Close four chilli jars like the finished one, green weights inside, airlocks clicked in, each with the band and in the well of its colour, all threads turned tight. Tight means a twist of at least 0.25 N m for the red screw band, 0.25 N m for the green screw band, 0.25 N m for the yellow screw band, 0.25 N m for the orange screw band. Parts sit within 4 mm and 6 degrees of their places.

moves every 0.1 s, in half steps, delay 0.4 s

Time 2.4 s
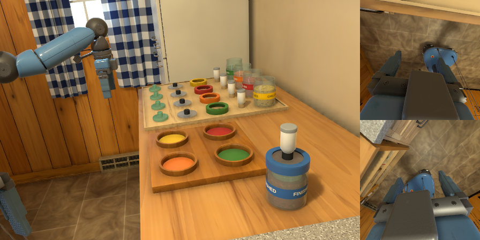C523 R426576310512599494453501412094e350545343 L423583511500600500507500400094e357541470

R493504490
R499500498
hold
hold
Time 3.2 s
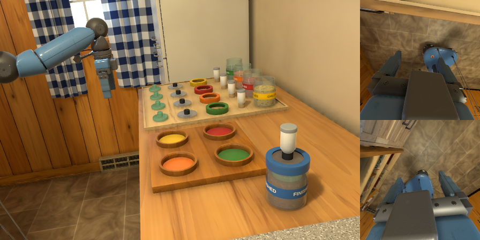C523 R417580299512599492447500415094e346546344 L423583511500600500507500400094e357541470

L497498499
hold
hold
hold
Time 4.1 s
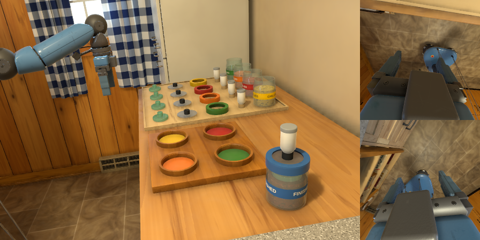C523 R417577299512599492447500415094e346543344 L423580511500600500507500400094e357538470

R503500503 B522513499
B525515498
B528517498
B530519498
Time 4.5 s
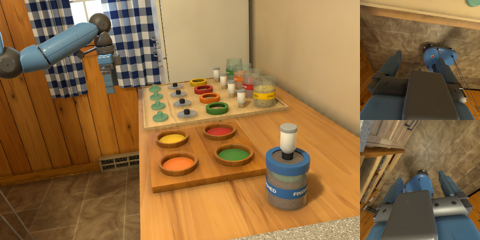C523 R422577302512599493446500416094e351543348 L428580515500600500507500400094e362538474

B533520498
B535521497
B536522497
B537522498
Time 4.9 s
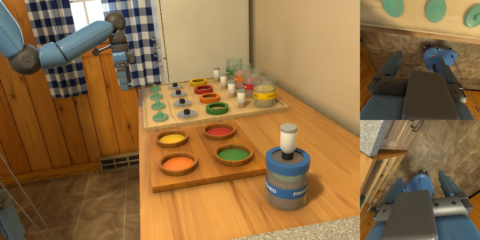C523 R434577310512599492445500416094e363543356 L441580522500600500506500400094e375538482

B538523498
B538523497
B536522497
B535521498
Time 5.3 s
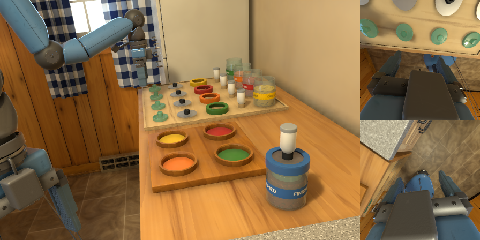C523 R448577320512599492445500417094e378543367 L458580533500600500506500400094e391538492

B534520498
B532519498
B530518498
B527516498
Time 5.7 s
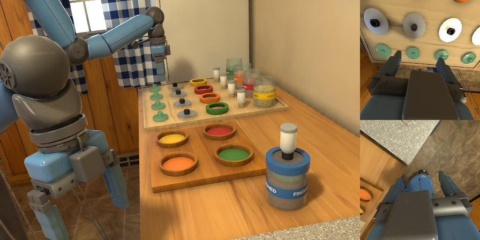C523 R464577331512599492444500417094e393543377 L475580543500600500505500400094e407538503

B523514498
B519512499
B515510499
B511507499
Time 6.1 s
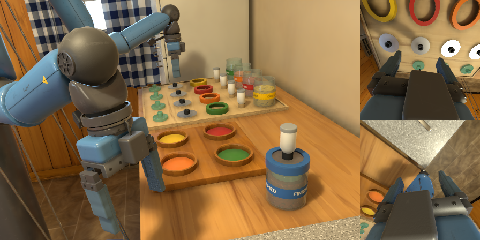C523 R476577339512599492444500417094e406543386 L489580551500600500504500400094e421538511

B507504500
hold
hold
hold
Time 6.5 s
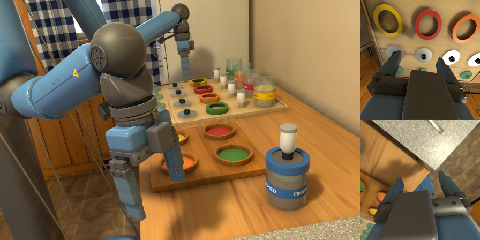C523 R483577344512599492443500418094e413543391 L496580556500600500504500400094e428538516

hold
hold
hold
L516492510503496495500
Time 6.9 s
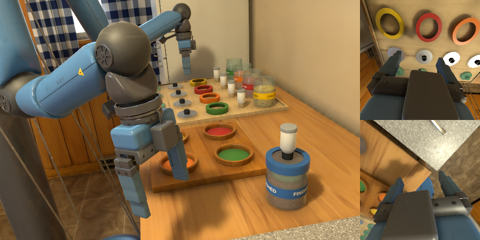C523 R483577343512599492443500418094e413543391 L496580555500600500504500400094e428538516

L531482517505492490500
L548478526510488484500
L564482536512484477500
L572486542511482475500
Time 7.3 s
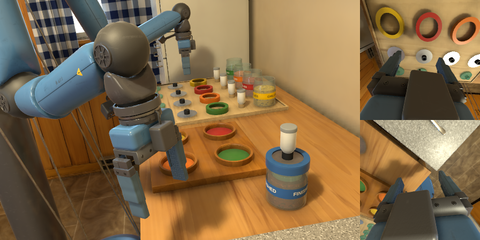C523 R483577344512599492443500418094e413543391 L497579556502600501505501400094e429538517

L573490544511482475500
L575492543510482474500
L575490545508482472500
L573490544508482472500
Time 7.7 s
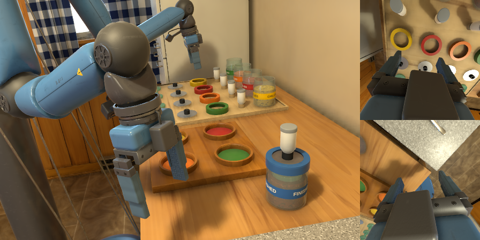C523 R483577343512599492443500418094e413543391 L511575564516598509517507402094e434536520

L572490542508482472500
L572490542508484472500
L572490542507484470500
L570494541505484471500
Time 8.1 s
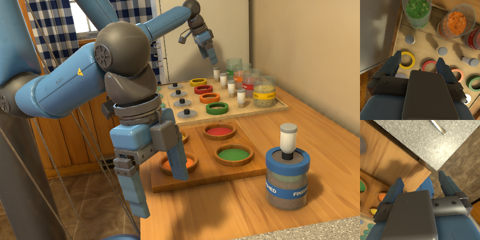C523 R483577344512599492443500418094e413543391 L527574574533593519532508406094e440533523

L565498538504486473500
L549506528502490480500
L531510517502494487500
L513508508
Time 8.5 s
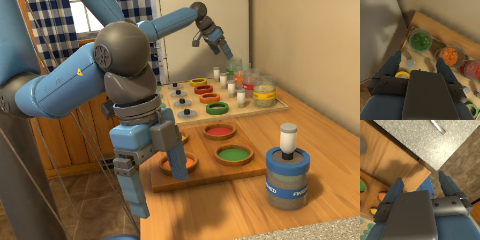C523 R483577343512599492443500418094e413543391 L543572583549583528545504411094e446529526

hold
L498498501499500498500
hold
hold
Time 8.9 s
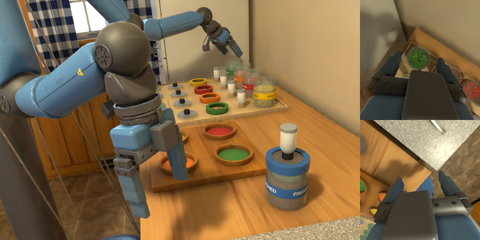C523 R483577344512599492443500418094e413543391 L551574587555577532550500413094e449526528

L510518505
L522536510
L523546512
L518552509
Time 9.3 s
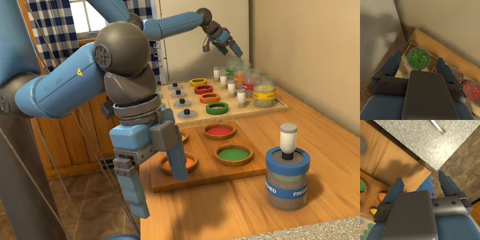C523 R483577343512599492443500418094e413543391 L551574587556577532550500413094e449527528

L508548506
L501536502
L498518501
hold
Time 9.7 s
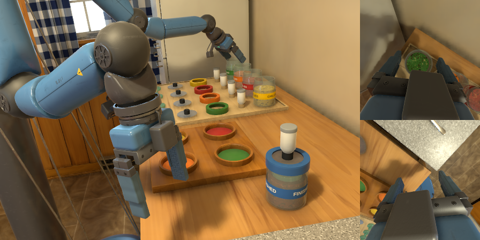C523 R483577344512599492443500418094e413543391 L556585590556577532550500413094e455521532

hold
L499500498501500502474
hold
hold
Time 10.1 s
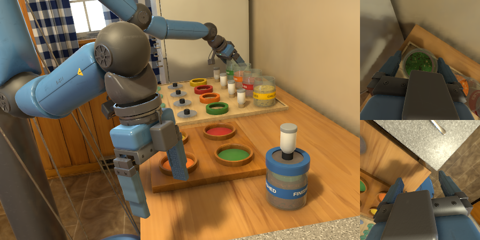C523 R483577344512599492443500418094e413543391 L556589590556577532550500413094e457519533

hold
hold
hold
L500494500
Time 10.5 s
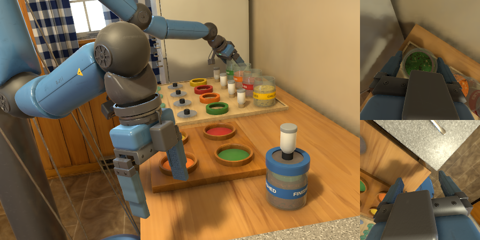C523 R483577344512599492443500418094e413543391 L556589590555577532550500413077e457519533

L499474498
L500448494
L498420488501502497500
L496400480501504497500
L493398466500508500500
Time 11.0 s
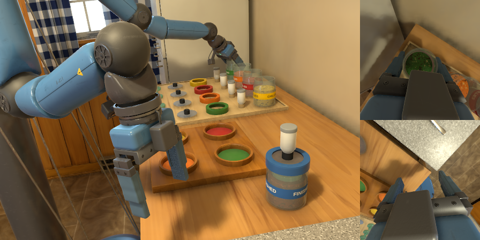C523 R483577344512599492443500418094e413543391 L555588590555577532550500413077e456520532

L492408450500510500500
L491436427499514498500
L486466406500518500500
L485488395502518499500
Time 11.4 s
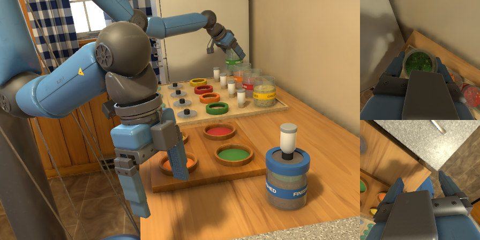C523 R483577344512599492443500418094e413543391 L555571586556577531548500412077e452525528

L484500392499520498500
L482504392500520500500
L482504392500520500500
L484504392500522500500
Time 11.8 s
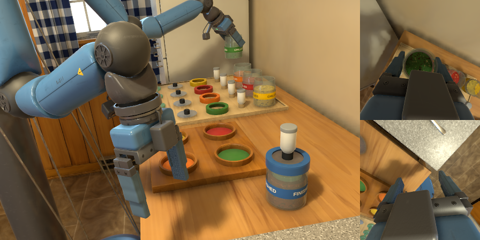C523 R483577344512599492443500418094e413543391 L552559566560577524536500407077e445531520

L484504392500522500500
L484504392499520498500
L482506392499520498500
L482504392500520500500
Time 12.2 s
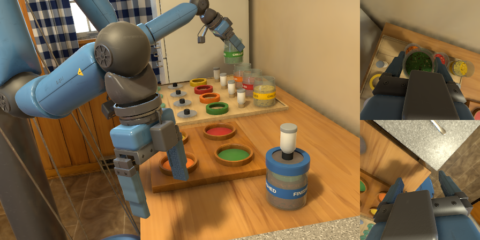C523 R483577344512599492443500418094e413543391 L549560545562577515523500403077e437536512

L482504392500520500500
L483504394498520501500
L481506395498520501500
L481504395500520500500
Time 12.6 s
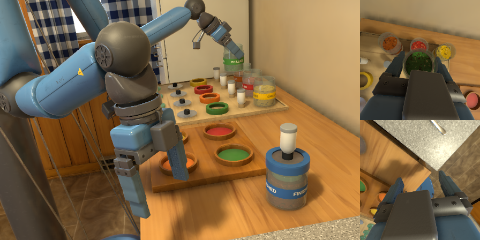C523 R483577344512599492443500418094e413543391 L545562521564576506508501400077e430539506

L481504395500520500500
L482504392500520500500
L482504392500520500500
L481504395500522500500
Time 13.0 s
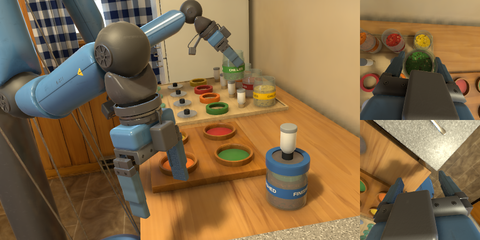C523 R483577344512599492443500418094e413543391 L541564497564577496493500400077e426540501

L481504395498522501500
L481504395498520501500
L481502395500520500500
L481502395500520500500
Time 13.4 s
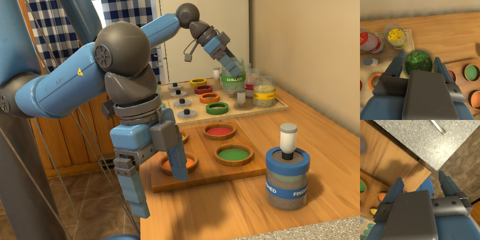C523 R483577343512599492443500418094e413543391 L537565470562577485475501403077e425540497

L481504395499520498500
L479504395499520498500
L479504395500520500500
L481506395498520501500
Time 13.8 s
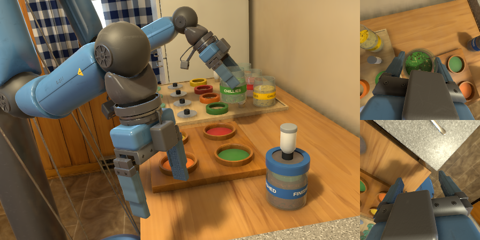C523 R483577344512599492443500418094e413543391 L533567449559577476463500407077e427540492

L482510399498520501500
L483524407500518500500
L483538421500516500500
L488542449500510500500
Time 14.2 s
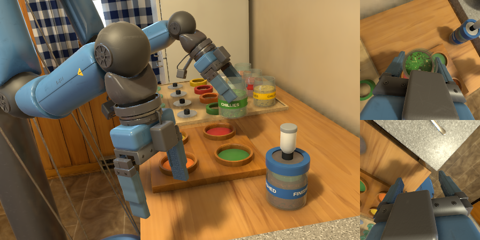C523 R483577343512599492443500418094e413543391 L529568426555577467449501414077e430538485

L493536473500506500500
L497522490
hold
hold
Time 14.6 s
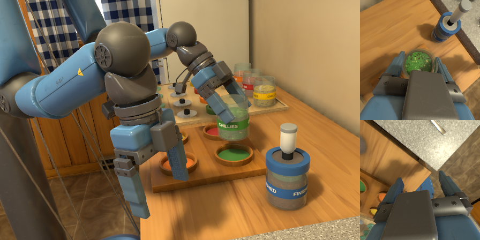C523 R483577343512599492443500418094e413543391 L525576406551577460438500421077e433535479

hold
hold
hold
L498496501
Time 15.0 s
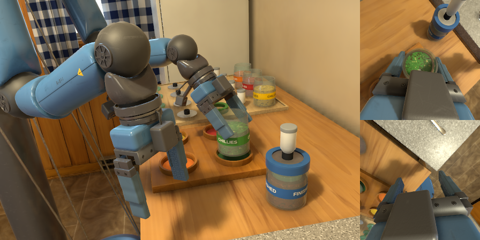C523 R483577344512599492443500418094e413543391 L525580404550577460437500422077e433535478

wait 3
L499504503
L497510505
L497518505
L499520503
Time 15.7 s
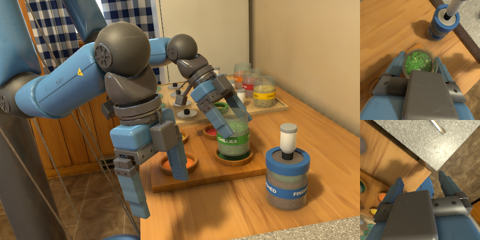C523 R483577343512599492443500418094e413543391 L525580404550577460437500422077e433535478

L498518501
L498512501
L498506501
hold
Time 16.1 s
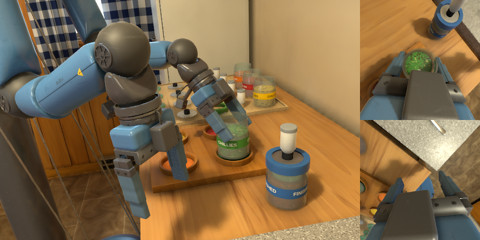C523 R483577343512599492443500418094e413543391 L525584405550577460437500422077e433535479

hold
hold
hold
L498500501
hold
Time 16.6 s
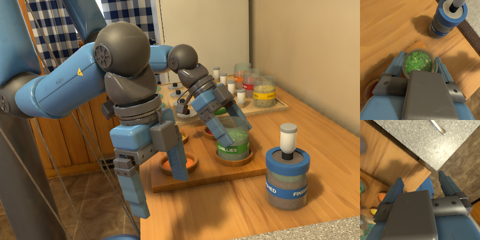C523 R483577343512599492443500418094e413543391 L525586405550577460437500422077e433535478

hold
L498502501500500500517
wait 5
L500486500
L500464500
L502442506500498500500
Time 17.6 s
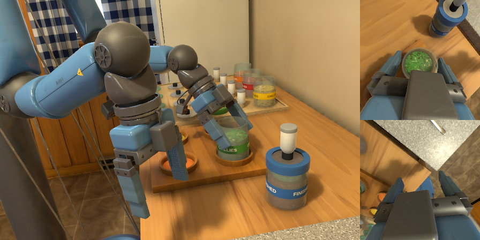C523 R483577343512599492443500418094e413543391 L524586405550577460437500422094e433535478

L502426514500496500500
L507426535501492502500
L513440565503488503500
L518460589504484505500
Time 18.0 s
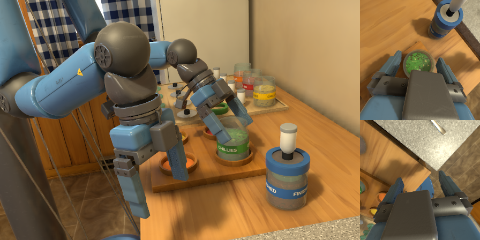C523 R483577343512599492443500418094e413543391 L524579405550577460437500422094e433535479

L522482600504482505500
L523500604504480505500
L523506604504480507500
L520506603504480507500
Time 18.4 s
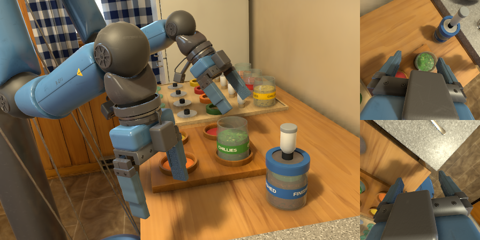C523 R483577343512599492443500418094e413543391 L527565418552578465444500417094e432536483

L520506603502480506500
L520504603502480506500
L520504603504478505500
L520506603504478507500
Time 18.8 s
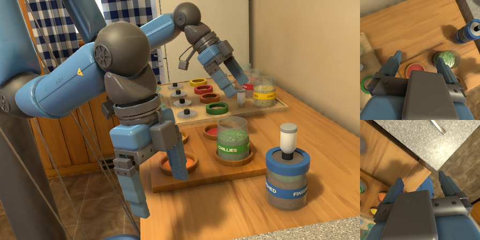C523 R483577344512599492443500418094e413543391 L532566442552582475458500409094e431538489

L520506603502480508500
L520506603502480506500
L518506603502480506500
L520504603502480506500
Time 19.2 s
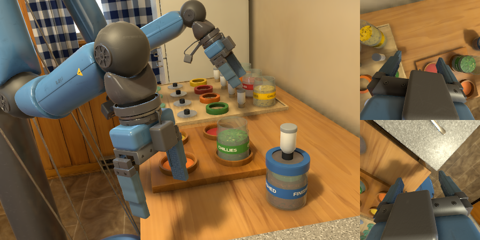C523 R483577343512599492443500418094e413543391 L537567465551585485473500404094e432538494

L520504603502480506500
L518506601502480508500
L518504601501480508500
L520504603500480506500
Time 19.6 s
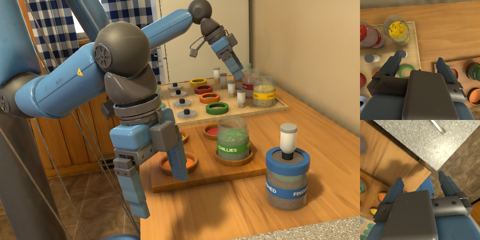C523 R483577343512599492443500418094e413543391 L541568488549587493488499401094e435537499

L520504603500480506500
L518504601500478506500
L518504601500480506500
L518504601500480506500
